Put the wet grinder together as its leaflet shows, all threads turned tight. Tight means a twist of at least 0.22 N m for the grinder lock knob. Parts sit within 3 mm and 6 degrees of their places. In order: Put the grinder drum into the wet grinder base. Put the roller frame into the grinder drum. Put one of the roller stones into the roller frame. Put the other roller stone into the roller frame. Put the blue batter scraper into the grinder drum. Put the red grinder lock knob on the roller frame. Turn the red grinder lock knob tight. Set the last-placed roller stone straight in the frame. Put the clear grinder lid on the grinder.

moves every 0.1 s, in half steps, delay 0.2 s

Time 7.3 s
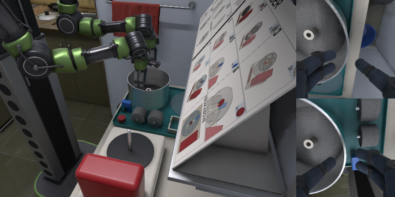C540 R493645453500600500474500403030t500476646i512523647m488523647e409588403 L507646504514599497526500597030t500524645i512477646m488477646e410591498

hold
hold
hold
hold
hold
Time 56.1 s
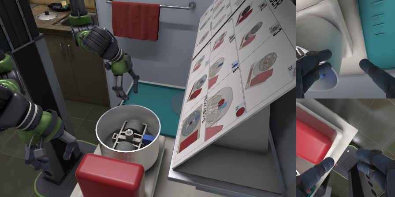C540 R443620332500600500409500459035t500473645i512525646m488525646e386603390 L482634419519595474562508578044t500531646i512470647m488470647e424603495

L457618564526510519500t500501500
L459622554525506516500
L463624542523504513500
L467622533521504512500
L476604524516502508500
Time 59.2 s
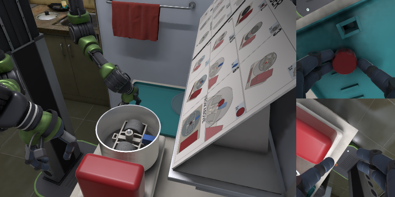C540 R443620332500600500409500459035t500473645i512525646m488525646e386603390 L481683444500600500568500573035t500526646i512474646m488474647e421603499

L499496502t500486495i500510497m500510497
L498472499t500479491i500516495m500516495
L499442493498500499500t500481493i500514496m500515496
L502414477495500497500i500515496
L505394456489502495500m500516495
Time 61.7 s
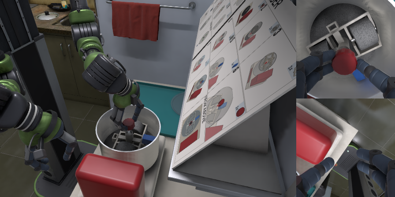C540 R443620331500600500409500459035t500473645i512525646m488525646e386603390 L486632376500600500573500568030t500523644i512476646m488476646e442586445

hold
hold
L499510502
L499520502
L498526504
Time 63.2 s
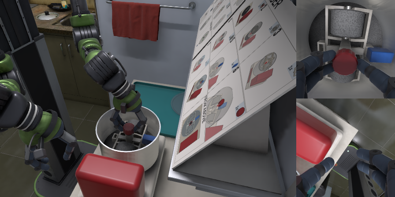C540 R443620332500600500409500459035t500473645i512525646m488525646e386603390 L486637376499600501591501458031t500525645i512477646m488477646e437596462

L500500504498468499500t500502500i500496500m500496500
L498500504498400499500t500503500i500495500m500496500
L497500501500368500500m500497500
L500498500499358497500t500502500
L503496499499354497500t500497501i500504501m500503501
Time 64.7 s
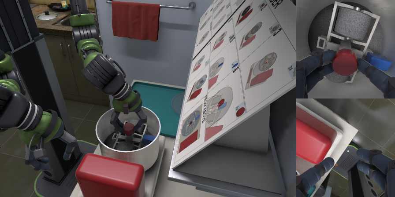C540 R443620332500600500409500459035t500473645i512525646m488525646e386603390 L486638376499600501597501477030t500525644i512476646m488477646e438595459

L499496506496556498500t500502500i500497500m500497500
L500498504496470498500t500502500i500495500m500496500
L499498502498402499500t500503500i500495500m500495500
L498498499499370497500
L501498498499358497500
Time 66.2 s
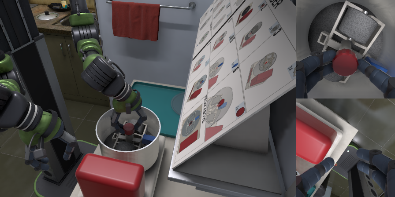C540 R443620332500600500409500459035t500473645i512525646m488525646e386603390 L486638376499600501600501498030t500524644i512477646m488477646e438593457

L497496505496632498500t500502500i500499500m500499500
L500496504497556496500t500502500i500497500m500497500
L500496504497468496500t500503500i500495500m500496500
L499498502498400499500t500503500i500495500m500496500
L498498499498368499500
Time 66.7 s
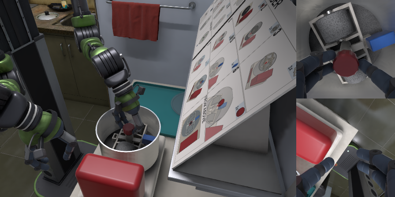C540 R443620332500600500409500459035t500473645i512525646m488525646e386603390 L486637377500600501580501439037t500529645i512475646m488475646e437597465

L501498498499358497500
L501496498499356497500t500497501i500503501m500503501
L500496500499354497500t500496501
L501496503501368498500i500504501m500504501
L501496503501444498500t500495500i500505500m500504500
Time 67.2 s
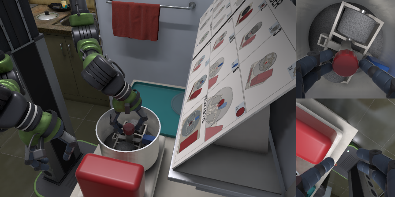C540 R443620331500600500409500459035t500473645i512525646m488525646e386603390 L485638376499600500595501531037t500528646i512473647m488474647e439591452

L500498504501534498500t500493498i500504499m500504499
L498498504500602500500t500486495i500510497m500510497
L497498505500632500500t500482493i500514495m500514495
L499498506501642498500t500484494i500513496m500512496
L499496506499646497500t500487496i500511497m500510497
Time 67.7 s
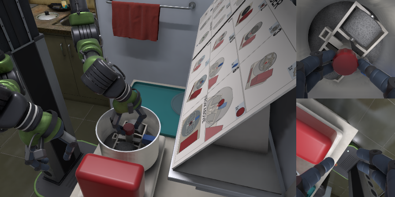C540 R443620332500600500409500459035t500473645i512525646m488525646e386603390 L486638376499600500598501517031t500525645i512476646m488477646e439592454

L499496506499648497500t500496499i500503499m500503499
L499496506496632498500t500501500i500499500m500499500
L500496504496556498500t500502500i500497500m500497500
L500498504496468498500t500502500i500495500m500496500
L497498501498402499500t500503500i500494500m500495500
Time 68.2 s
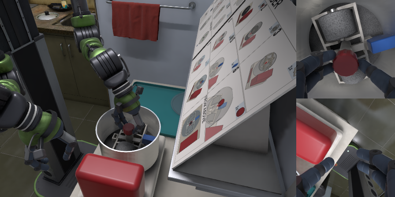C540 R443620332500600500409500459035t500473645i512525646m488525646e386603390 L486638377499600501576501435035t500528645i512476646m488476646e437597465

L498498499499370497500t500503500
L499498497499358497500
L501496498499354497500t500496500i500504500m500504500
L502496501499354497500
L501496503501362498500
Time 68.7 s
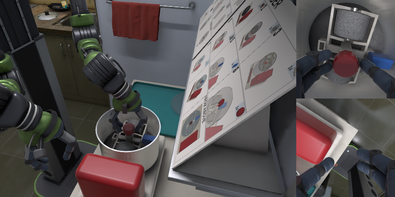C540 R442620331500600500409500459035t500473645i512525646m488525646e386603390 L485638376499600500599501511042t500531645i512471646m488472646e438593455

L503496504501400498500t500496500i500504500m500504500
L500496504503444499500t500499500i500499500m500499500
Lt500489497i500507498m500509498
Lt500479492i500516495m500518494
L499498502500498500500t500475489i500521493m500523492
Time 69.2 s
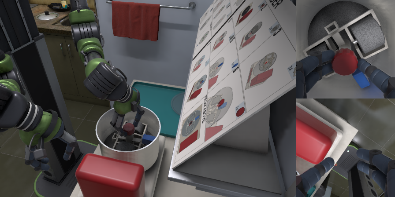C540 R443620332500600500409500459035t500473645i512525646m488525646e386603390 L486638376500600500573500568033t500525645i512475646m488475646e442586445

Lt500478491i500519494m500520493
L499496502m500520493
L499496502500524500500t500480493i500517495m500519494
L499496502500568500500t500483494i500515496m500517495
L499496502500608500500t500488496i500511497m500513496
L498498504498634499500
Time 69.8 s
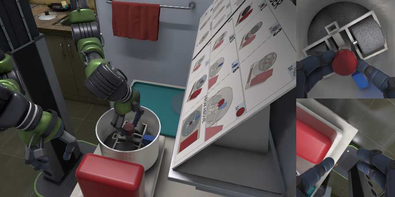C540 R443620332500600500409500459035t500473645i512525646m488525646e386603390 L486638376499600500577500564030t500523644i512476646m488476646e442587447

L498498504499642497500
L498498504499644497500t500486496i500511497
L498498504499646497500t500493498i500506498m500507498
L497498505498646499500t500499500i500499500m500500501
L500496504496596498500t500501500i500498500m500498500
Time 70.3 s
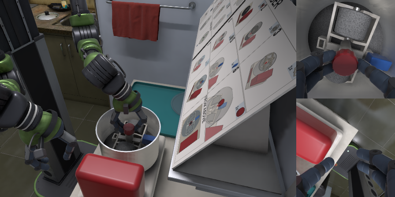C540 R443620332500600500409500459035t500473645i512525646m488525646e386603390 L486638376499600501597501477030t500525644i512477646m488476646e437595461

L500498504496510498500t500502500i500497500m500497500
L500498504498428499500t500503500i500496500m500496500
L498500504500380500500m500497500
L499498502500378500500
L500498500499402497500
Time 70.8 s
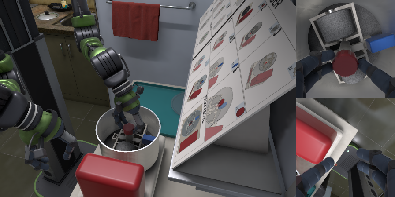C540 R443620332500600500409500459035t500473645i512525646m488525646e386603390 L486638377499600500588501453038t500529645i512473646m488473646e437596462

L500496500499426497500t500501500i500498500m500498500
L499496502501442498500t500502500
L498496504500448500500
L498498504500452500500
L499500502500436500500t500496501i500504501m500505500
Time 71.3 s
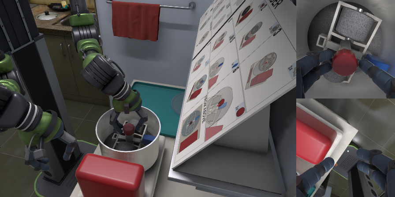C540 R443620332500600500409500459035t500473645i512525646m488525646e386603390 L486637376500600500599500513042t500530645i512471646m488470647e438592454

L499500502500408500500
Lm500505500
L501498503500500500500t500495500i500505500m500505500
L498498504500574500500t500493498i500506499m500505499
L497498505500622500500t500485495i500512497m500511497
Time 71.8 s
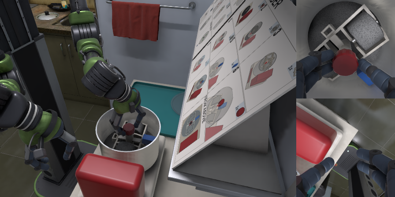C540 R443620332500600500409500459035t500473645i512525646m488525646e386603390 L486638376500600500582500557035t500527646i512474647m488475647e441588448

L497498505501638498500t500479492i500517494m500515495
L499496506501644498500t500482493i500514495m500513496
L499496506499646497500t500491497i500507498m500506498
L499496506499648497500t500501500i500499500m500499500
L499496506497598496500t500502500i500497500m500498500
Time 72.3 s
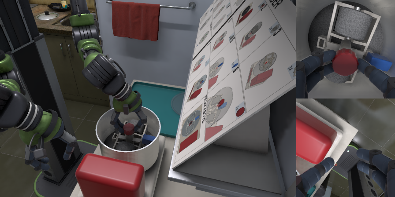C540 R443620332500600500409500459035t500473645i512525646m488525646e386603390 L486638376499600501597502478030t500525645i512477646m488477646e437595461

L500496504496512498500t500502500i500496500m500496500
L501498503496430498500t500503500i500495500m500496500
L500498500498382499500t500504500i500494500m500495500
L500498500499362497500t500504500i500496500
L498496499501356498500t500502500
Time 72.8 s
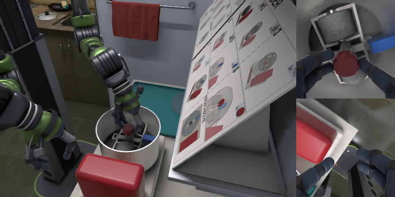C540 R443620332500600500409500459035t500473645i512525646m488525646e386603390 L486638377499600500588501453039t500530645i512472646m488473646e437596462

L500496500501354498500t500496500i500505500m500504500
L500496500501354498500i500505500
L503496504502404496500i500505500
L503496504501490498500t500496500i500505500m500504500
L500498504501572498500t500496500m500504500
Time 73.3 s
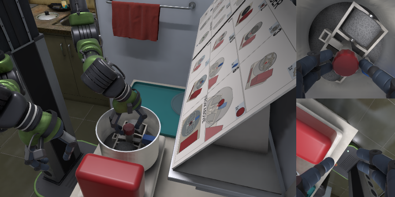C540 R443620332500600500409500459035t500473645i512525646m488525646e386603390 L485638376499600500587501549037t500528645i512473646m488474646e441588448

L498498504500620500500t500500501i500501500m500500501
L497498505498638499500t500491497i500508497m500506498
L500498504498644499500t500481493i500514495m500514495
L500498504498646499500t500490497i500506498m500507498
L499498502498646499500t500501500i500498501m500499500
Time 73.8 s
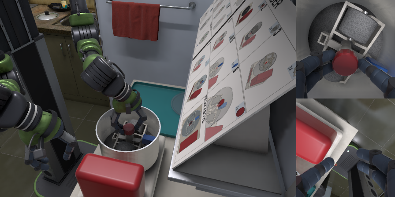C540 R442620332500600500409500459035t500473645i512525646m488525646e386603390 L485638376499600501600501497032t500526645i512477646m488476646e438594458

L499496502497598496500t500503501i500496502m500498501
L498496504497510496500t500504501i500495501m500496501
L498498504496430498500t500504500i500494500m500496500
L497498501498382499500t500504500i500495500m500496500
L501498498498378499500m500496500
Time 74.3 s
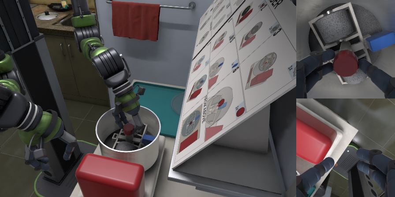C540 R443620332500600500409500459035t500473645i512525646m488525646e386603390 L486638377500600501580501440038t500529646i512474647m488474647e437597464

L501496498499402497500t500501500m500498500
L502496501499426497500
L501496503501442498500
L500498504501448498500
L498498504500452500500
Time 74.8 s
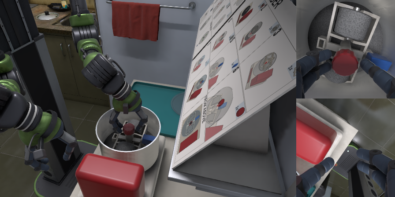C540 R443620331500600500409500459035t500473645i512525646m488525646e386603390 L486638376500600500600500506045t500532646i512470647m488470647e438593455

L497498501500436500500t500495500i500506500m500506500
L499498502500408500500
Lt500495500i500506500
L501498503500500500500t500495500i500505500m500504500
L498498504500574500500t500497499i500503499m500503499
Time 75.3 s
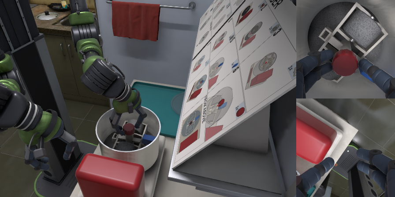C540 R442620332500600500409500459035t500473645i512525646m488525646e386603390 L486638376500600500586500551036t500528646i512474647m488474647e441588448

L498498504500622500500t500491497i500507498m500507498
L497498505501638498500t500486495i500512496m500510497
L500498504499644497500t500484494i500512496m500511496
L500498504499646497500t500492498i500506499m500505499
L499498506498648499500t500501500i500499500m500499500
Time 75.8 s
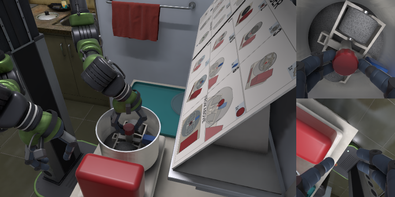C540 R443620332500600500409500459035t500473645i512525646m488525646e386603390 L486638376499600501600501498031t500525645i512477646m488477646e438594458

L500496504496598498500t500502500i500497500m500498500
L500496504496510498500t500503500i500496500m500496500
L501498503498430499500t500503500i500495500m500496500
L499498502498382499500t500504500i500495500m500496500
L500498500499362497500i500497500
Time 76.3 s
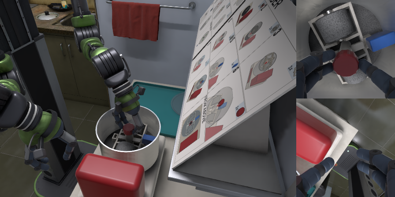C540 R443620332500600500409500459035t500473645i512525646m488525646e386603390 L486638377499600501580501440037t500529645i512474646m488474646e437597464

L498498499499356497500t500501500i500497500m500497500
L500496500501354498500t500496500i500505500m500505500
L500496500501354498500i500505500m500505500
L503496504502378496500t500496500
L503496504502422496500t500496500i500505500m500504500
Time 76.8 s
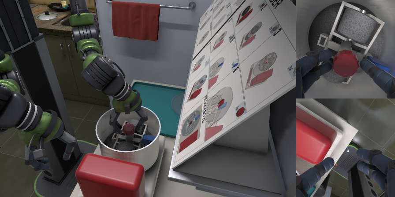C540 R443620331500600500409500459035t500473645i512525646m488525646e386603390 L485638376499600500595501531040t500530645i512472646m488473646e440590451

Lt500496500
Lt500499500i500501500m500501500
Lt500491497i500509497m500509497
Lt500481493i500516495m500517495
L499498502500508500500t500477491i500520493m500520493
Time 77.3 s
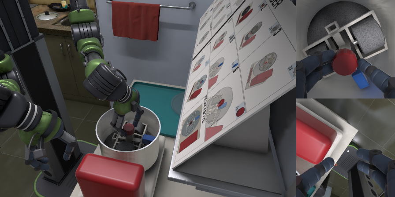C540 R442620332500600500409500459035t500473645i512525646m488525646e386603390 L486638376500600500573500569034t500526645i512475647m488475647e442586445

L499498502499546502500t500479492i500519494m500518494
L499498502499590502500m500518494
L499498502500624500500t500483494i500516495m500516495
L498496504499638497500t500487497i500512497m500512497
L498496504499644497500
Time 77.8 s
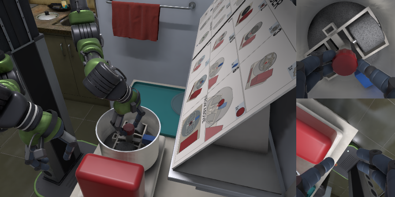C540 R443620332500600500409500459035t500473645i512525646m488525646e386603390 L486638376499600500589501545030t500524644i512476646m488476646e440590451

L498498504499644497500t500490497i500510497m500509497
L498498504498646499500t500496499i500503499m500503499
L500498504498630499500t500500499i500499500m500499500
L500498504498554499500t500501500i500497500m500497500
L500498504498472499500t500502500i500496500m500496500
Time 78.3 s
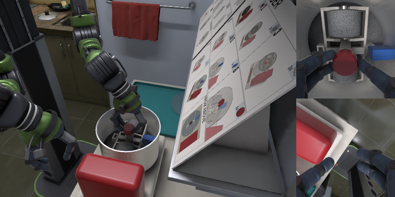C540 R443620332500600500409500459035t500473645i512525646m488525646e386603390 L486638376499600501586501449032t500526645i512476647m488476646e437597464

L499498502498430499500t500503500i500495500m500496500
L497498501498428499500i500497500
L497498501498440499500i500497500m500497500
L499498502498448499500
L501498503500450500500t500501501
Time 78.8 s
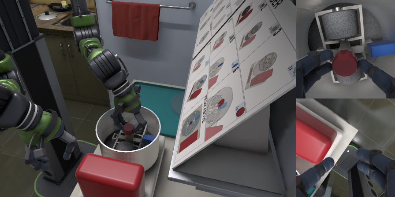C540 R443620332500600500409500459035t500473645i512525646m488525646e386603390 L486638376500600500592500462041t500530645i512471647m488471646e437596462

L500498504500452500500
L498498504501452498500
L497498501501452498500t500501500
L497498501500452500500
L499498502500452500500
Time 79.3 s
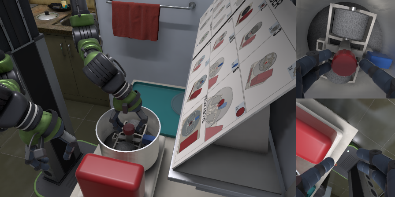C540 R443620332500600500409500459035t500473645i512525646m488525646e386603390 L486638377500600500600500496044t500531646i512470647m488470646e438593457

L498498504500452500500
L498498504500446500500t500496500i500504500m500504500
L499498502500422500500t500495500i500505500m500505500
L499498502500408500500t500495500i500505500
L501498503500460500500t500495500i500505500m500505500
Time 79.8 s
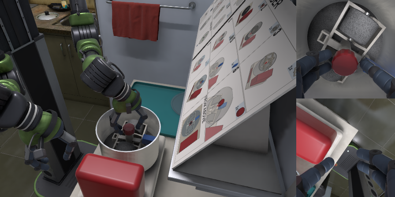C540 R443620332500600500409500459035t500473645i512525646m488525646e386603390 L486638376500600500595500532041t500530645i512471647m488471646e440590451

L498498504502538501500t500497500i500502500m500502500
L498500504502602501500t500488496i500509497m500509497
L497500505500632500500t500479492i500516495m500516495
L499498506498642499500t500477491i500517495m500516495
L497498505499646497500t500484495i500512497m500511497
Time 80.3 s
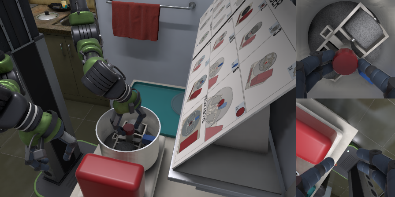C540 R443620331500600500409500459035t500473645i512525646m488525646e386603390 L486638376499600500596501527032t500526645i512476646m488476646e439592454

L497498505499648497500t500495499i500503499m500504499
L499498506497632496500t500501500i500499500m500499500
L500498504496556498500t500502500i500497500m500497500
L500498504496474498500t500503500i500496500m500496500
L499498502498432499500t500503500i500495500m500496500
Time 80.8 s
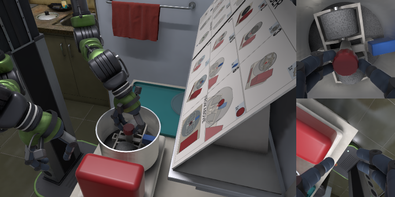C540 R443620331500600500409500459035t500473645i512525646m488525646e386603390 L486638376500600501577501436034t500527645i512476646m488476646e437597465

L500498500499428497500
L500496500499440497500m500498500
L499498502501448498500t500501500i500498500m500498500
L499496502500450500500
L498498504500452500500
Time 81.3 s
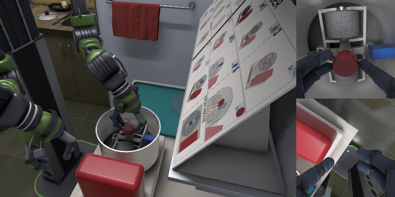C540 R443620332500600500409500459035t500473645i512525646m488525646e386603390 L486638376500600500595500469042t500531645i512471646m488471646e437595461

L499498502500452500500
L499498502500452500500
L499498502500452500500
L499498502500452500500
L498498504500452500500
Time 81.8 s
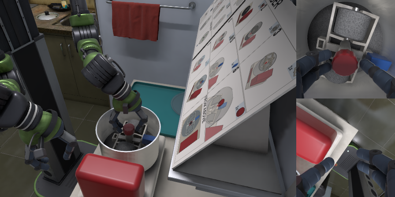C540 R443620332500600500409500459035t500473645i512525646m488525646e386603390 L486638376500600500600500503044t500531645i512470646m488470646e438593456

L498498504500446500500t500496500i500504500m500503500
L498498504500422500500t500495500m500504500
L498498504500408500500i500504500
L501498503501462498500t500496500i500504500m500504500
L501498503500538500500t500496500i500504500m500504500
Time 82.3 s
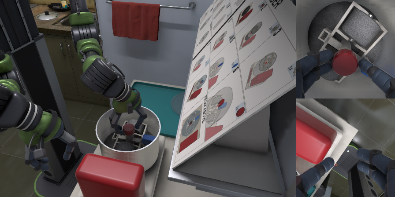C540 R443620332500600500409500459035t500473645i512525646m488525646e386603390 L485638376500600500590501544037t500528645i512473646m488473646e440589449

L498500504500602500500t500501500i500504500
L497498505500632500500t500490497i500508498m500506499
L499498506501642498500t500479492i500515495m500513496
L500498504499646497500t500480493i500513496
L500498504499646497500t500494499i500503499m500504499
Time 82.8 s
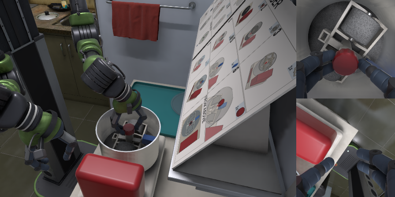C540 R443620332500600500409500459035t500473645i512525646m488525646e386603390 L485638376499600500600501507032t500526645i512477646m488476646e438593457

L498498504496632498500t500503501i500498501m500498501
L500498504496556498500t500504501i500496501m500497501
L500498504496472498500t500505500i500495500m500496500
L499498502498430499500t500504500i500495500m500496500
L500498500499428497500i500496500
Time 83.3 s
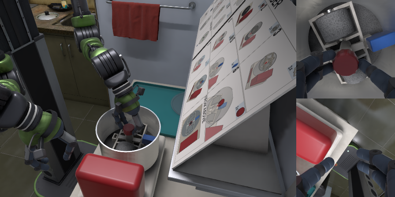C540 R442620332500600500409500459035t500473645i512525646m488525646e386603390 L486638377500600501576501435036t500528646i512475647m488474647e437597465

L500498500501440498500i500497500m500497500
L499498502501448498500
L499496502500450500500
L498498504500452500500
L498498504500452500500
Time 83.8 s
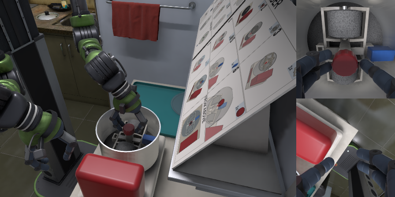C540 R443620331500600500409500459035t500473645i512525646m488525646e386603390 L486638376500600500597500476044t500532646i512470647m488470647e437595460

L499498502500452500500
L499498502500452500500
L499498502500452500500
L499498502500452500500
L498498504500446500500t500496500i500504500m500504500
